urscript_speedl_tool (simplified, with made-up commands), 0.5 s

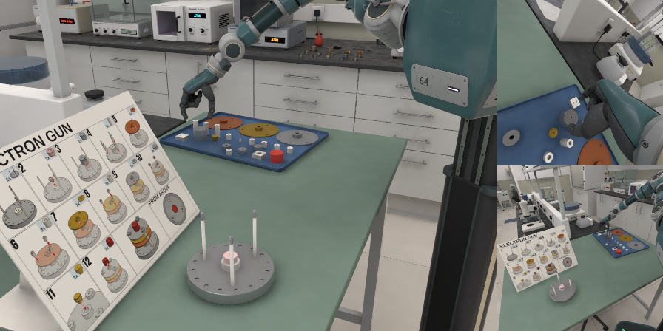R -156 438 1347, -1 100 1, -100 -1 -5, 37, tips 15 11 124, 15 82 125, 6 44 74, -10 40 66, -21 39 60. Base. Camera 523, 0 41 91, 100 1 0

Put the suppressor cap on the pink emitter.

speedl(in_tool([-0.009, -0.002, 0.036, -0.01, 0.01, 0.11]), a=5)
rq_move(157)
set_thumb([0.000, 0.000, 0.000])
set_index([0.000, 0.000, 0.000])
set_middle([0.000, 0.000, 0.000])
set_ring([0.000, 0.000, 0.000])
set_little([0.000, 0.000, 0.000])
set_base([0.000, 0.000, 0.000])
